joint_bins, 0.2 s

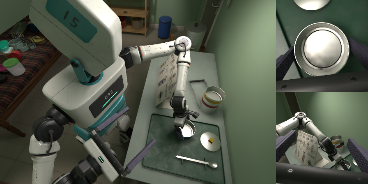R joints 35 48 -2 136 112 -57 -172, 345 -63 1275, 20 98 -7, 91 -21 -35, 128. L joints 102 45 -126 114 -117 58 87, 486 224 870, 34 5 -94, 13 -99 0, 128. Torso joints 396. Base. Camera 470 -227 1732, -36 49 -79, 83 56 -3

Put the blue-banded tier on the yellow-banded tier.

128 128 128 128 128 128 128 255 128 128 128 126 131 128 125 175 128 128 128 128
